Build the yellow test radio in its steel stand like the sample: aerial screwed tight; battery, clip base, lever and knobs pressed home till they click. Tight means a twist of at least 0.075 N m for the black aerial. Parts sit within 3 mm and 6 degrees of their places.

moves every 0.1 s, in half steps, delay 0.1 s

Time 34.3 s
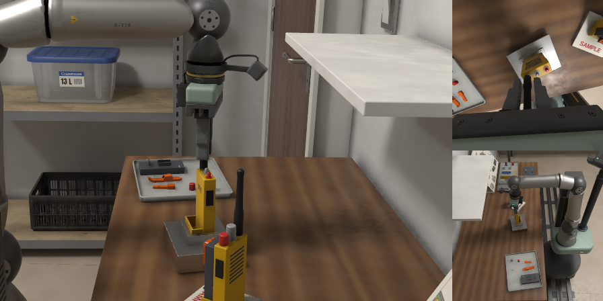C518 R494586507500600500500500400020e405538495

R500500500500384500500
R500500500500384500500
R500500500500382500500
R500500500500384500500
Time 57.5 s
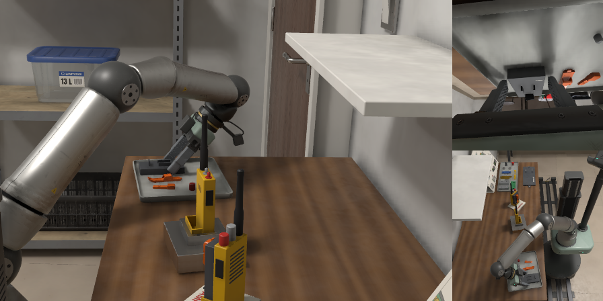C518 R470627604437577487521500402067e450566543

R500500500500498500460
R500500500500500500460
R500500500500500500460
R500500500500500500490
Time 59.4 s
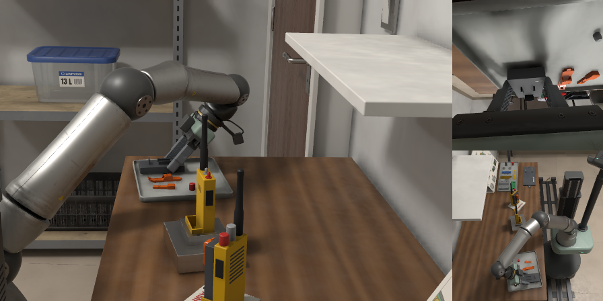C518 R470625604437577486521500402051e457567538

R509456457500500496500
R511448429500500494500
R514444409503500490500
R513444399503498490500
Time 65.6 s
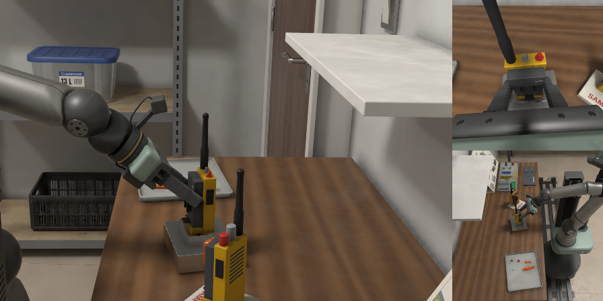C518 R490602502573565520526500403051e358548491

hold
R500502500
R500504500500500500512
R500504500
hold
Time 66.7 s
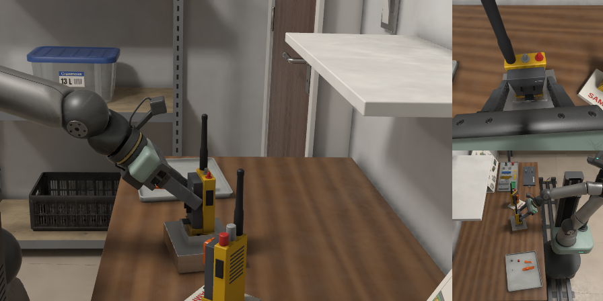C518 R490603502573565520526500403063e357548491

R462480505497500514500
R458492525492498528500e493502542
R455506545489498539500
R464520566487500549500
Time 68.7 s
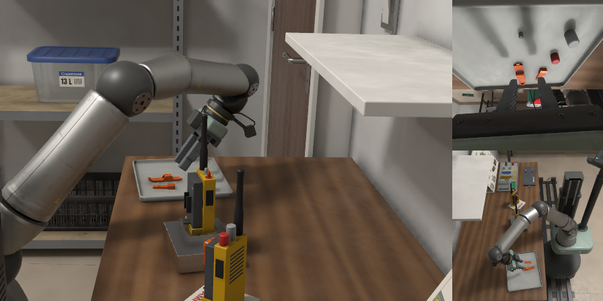C518 R478619587442579482529500404033e459563524

R497504510500500504500
hold
hold
hold
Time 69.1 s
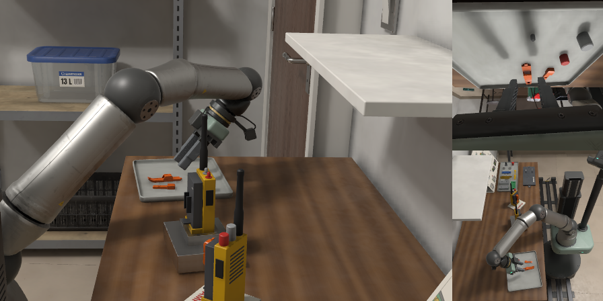C518 R477620589439577481529500404033e461565527

R496510500
R490522497
R490526497
R490524497
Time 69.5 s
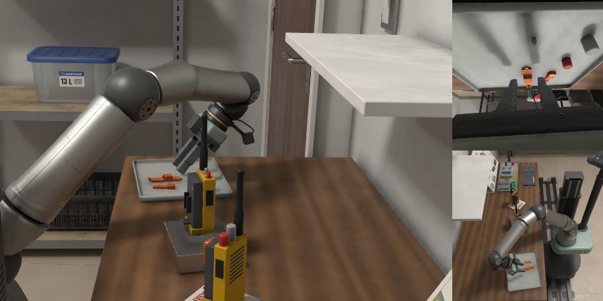C518 R476623589439577481529500404033e460565527

R492520497
R494516498
Re506504494
hold
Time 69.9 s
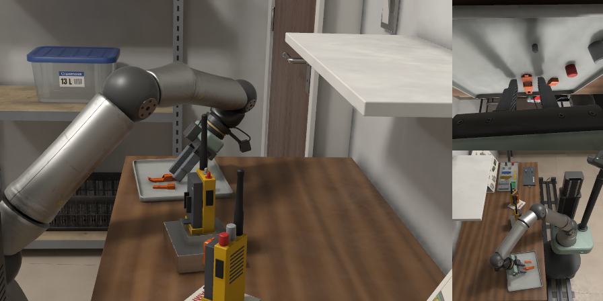C518 R474627588439577481529500404033e460564526

R500500500
R498500500500500500467
hold
hold
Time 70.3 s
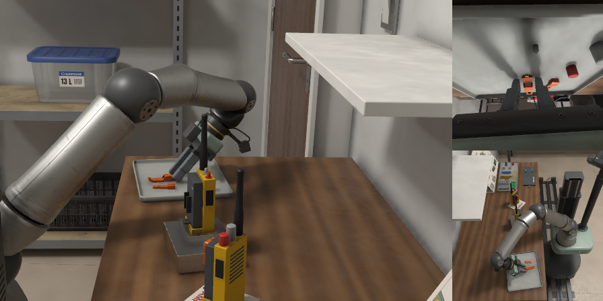C518 R474627588439577481529500404024e461565525

hold
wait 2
R500486500
R502472498
R503470484503500492500
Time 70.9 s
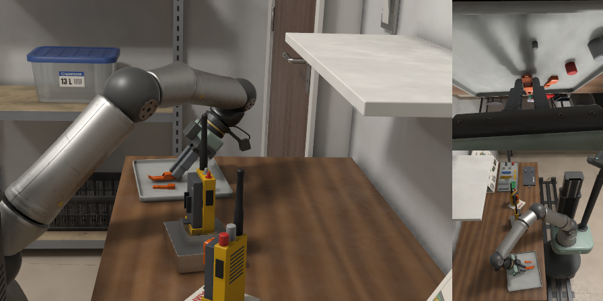C518 R474626588439577481529500404016e461565525

R502472464505500480500
R502464438510502467500
R504460418513502459500
R502456404513500453500
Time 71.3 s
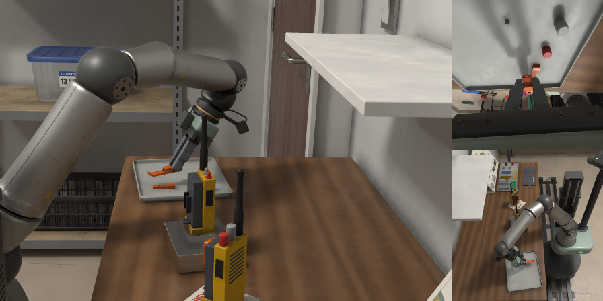C518 R475617578454588487528501404016e451555517

R501456402513500451500
R497456400513500451500
R497456398513502451500
R499454396513502451500
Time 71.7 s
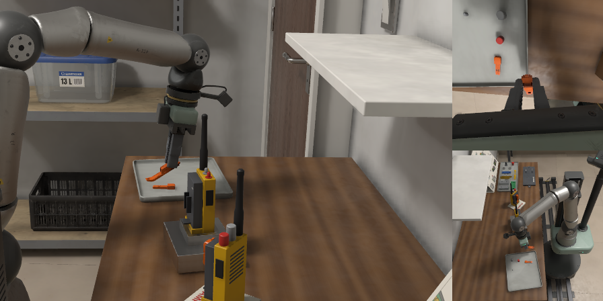C518 R475608556489599498528501404016e415539504

R499452396513500451500e321512506
R499452396513500451500
R503452396511502451500
R507452396511502451500
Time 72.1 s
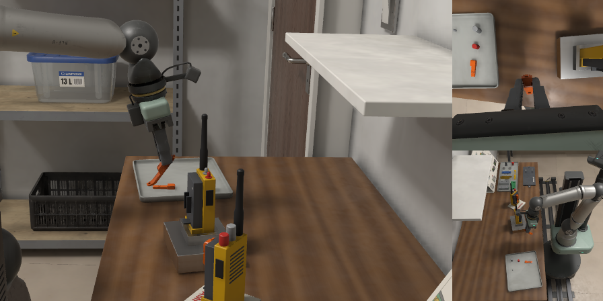C518 R475598533526596509528501404016e376541503

R511454397513502451500e402542489
R517456397513502451500e421538485
R523460403511502451500e442530474
R529472422509502458500e464520470
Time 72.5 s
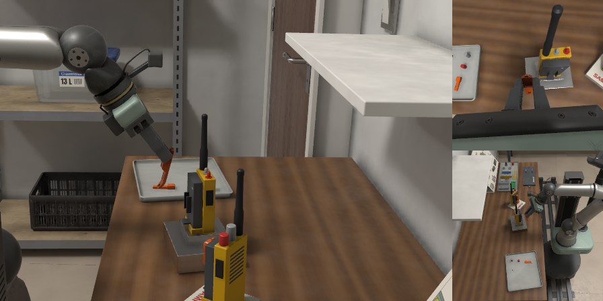C518 R478588510560578518527501404016e355550500

R532486446508502470500e488508471
R528498472505500484500e503500482
R518506493500500494500e509494493
R512508503
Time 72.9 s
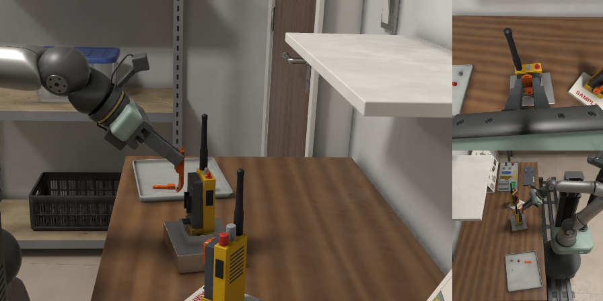C518 R484585500573565521527501404016e351552494

R508506503500500498500
hold
R502502500
hold
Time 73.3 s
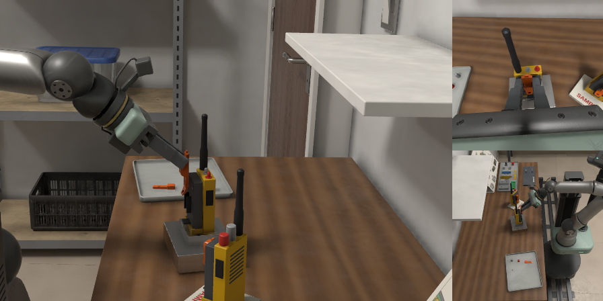C518 R486587501574564521527501404016e352551494

hold
hold
R504502500
R508504501
R506506500
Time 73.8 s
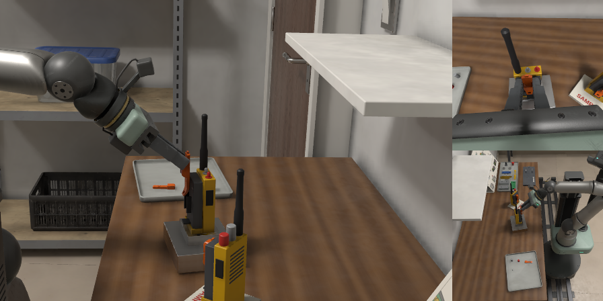C518 R486587501574564521527501404016e352551494

R502506500
R500510502
R500514502
R500514500
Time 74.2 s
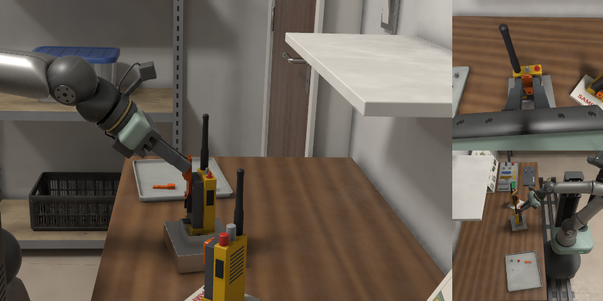C518 R487589501574564521527501404016e353550493

R500514500
R500514500
R500512500
R500508500
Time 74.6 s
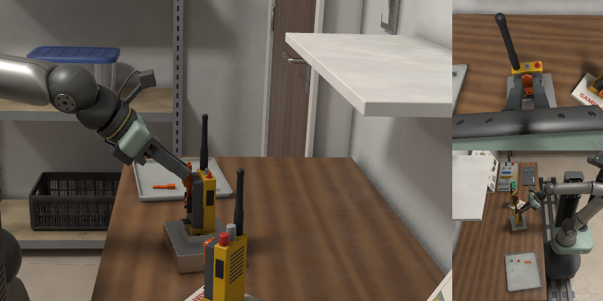C518 R487592501574564521527501404016e353550493

hold
hold
hold
R500508500
R500518500
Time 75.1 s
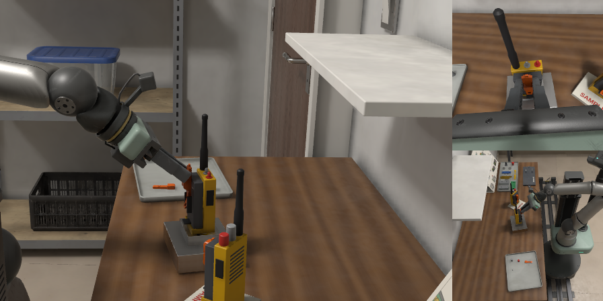C518 R487593501574564521527501404016e353550492

R500524500
R500524500
R500520500
R500518500500500502500
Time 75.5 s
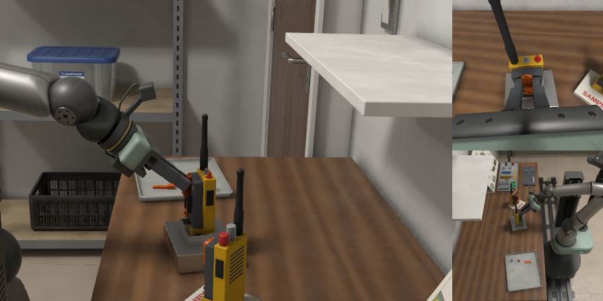C518 R487597501574564521527501404016e353550491

R500518500500500504500
R498518500
R500518500498500506500
hold
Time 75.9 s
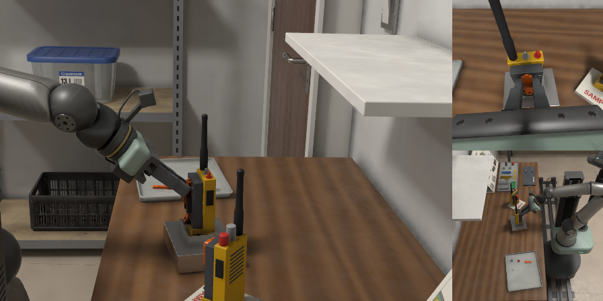C518 R487599501574563521527501404016e353550490

R500514500498500506500
R500508500500500504500
R502500500500500502500
R502496500
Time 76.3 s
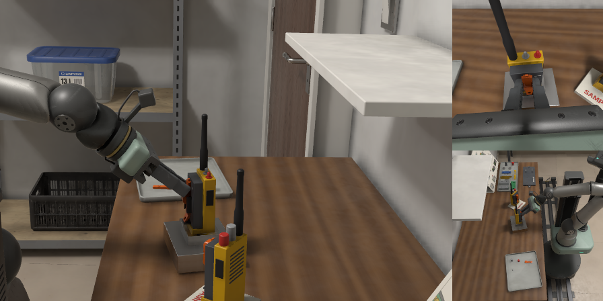C518 R487599501574564521527501404016e353550490

R500494500
hold
R500496500500500498500
hold
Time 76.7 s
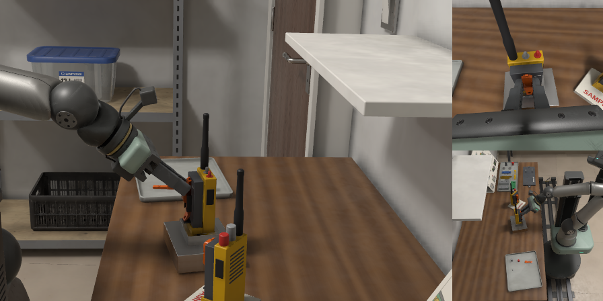C518 R487598501574564521527501404016e354550491

hold
R500502500
R500504500500500498513
hold
hold
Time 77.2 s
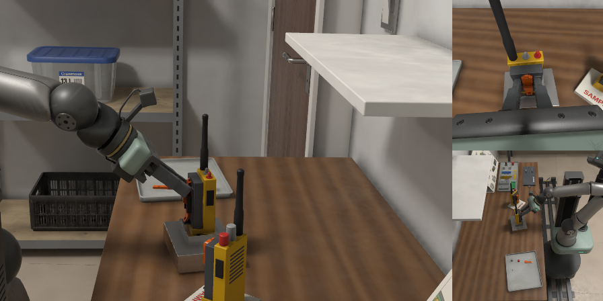C518 R487599501574564521527500404029e353550491

hold
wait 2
R490492497
R478484497500500502500
R472488506497502510500e484508531
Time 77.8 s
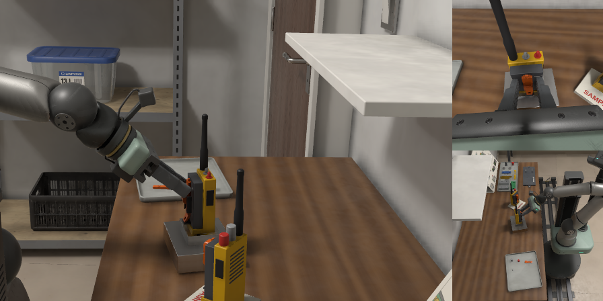C518 R486598501574564521527500404029e352551491

R473500520495504522500e499500544
R471514542492504536500e519490549
R470524560489504545500e539478547
R477534577489506551500e562468538
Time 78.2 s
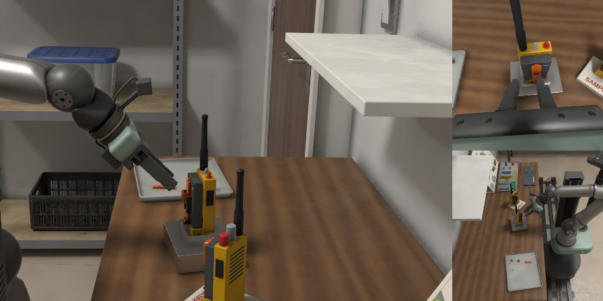C518 R480598505564575517524501403029e352551499

R484538583488508555500e584462526
R490538590488508555500e605458515
R496536594490508553500
R499536598492508554500
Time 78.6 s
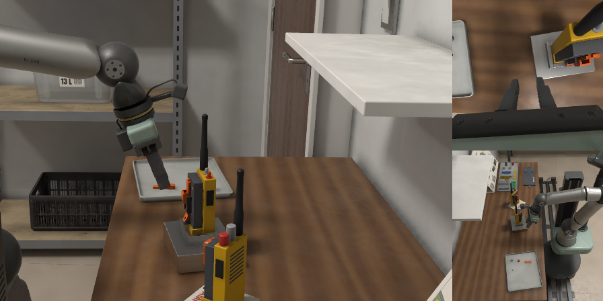C518 R475605523529595505519500402029e369543505

R503536598494508554500
R505534601494508554500
R507532603494508554500
R507528601496508554500
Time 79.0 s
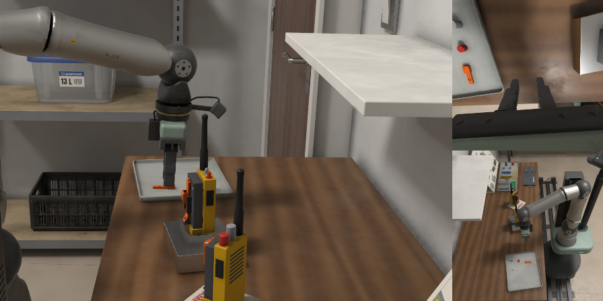C518 R476613545489599498512500401029e404538503

R507524601496508554500
R506520595497508550500e658566529
R502518584499506544500
R500512558500504532500
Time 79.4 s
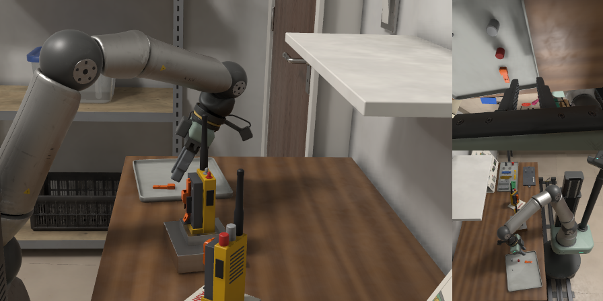C518 R477618567451587496506499400029e443548506

R500510534501502520500
R499504516501502510500
R499502508500502506500
R498500504500500502500
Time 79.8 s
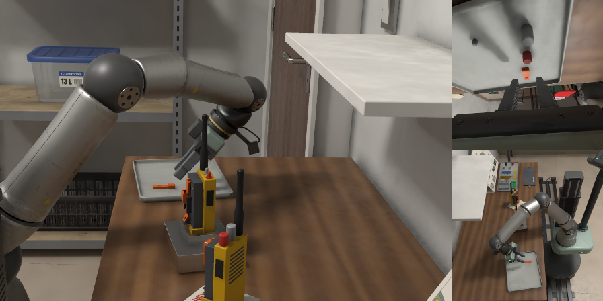C518 R477620576436577497504500400029e455556511

hold
R500500500
hold
R500502498
R496510498
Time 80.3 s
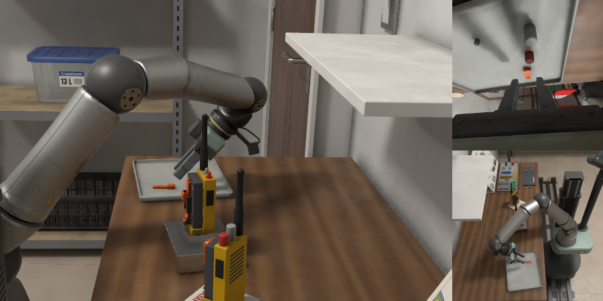C518 R477620576436576497505500400029e456557512

R490520499
R490522499
R490520499
R492518499
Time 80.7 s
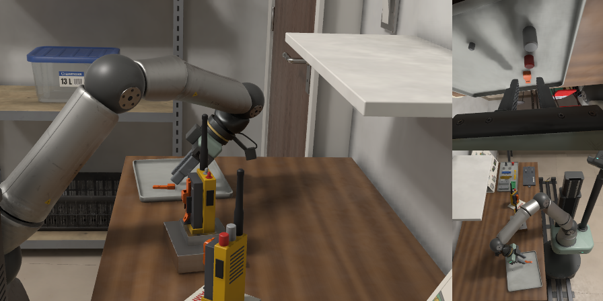C518 R475624576436576497504500400029e456557511

R494514502
R496508500
hold
hold
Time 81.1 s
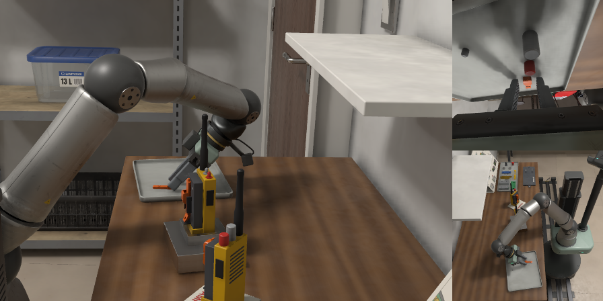C518 R474627576436576497505500400029e455556511

R502500500500502500471
hold
R500500500
hold
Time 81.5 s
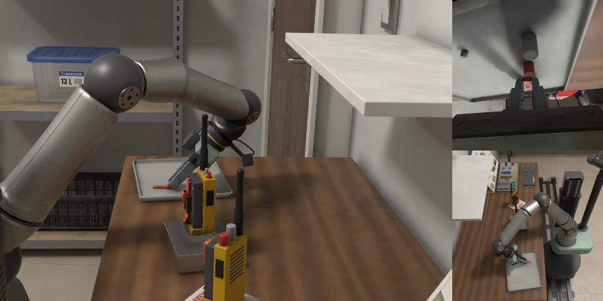C518 R474627576436576497504500400013e455556511

hold
hold
R500486500
R500470498500500498500
R501460486501498490500
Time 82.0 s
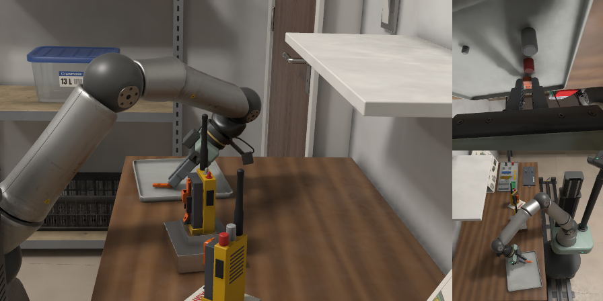C518 R474625576436577497504500400013e455556511

R504456468501496482500
R502454444502494468500
R501456426503492456500
R496458416503492450500
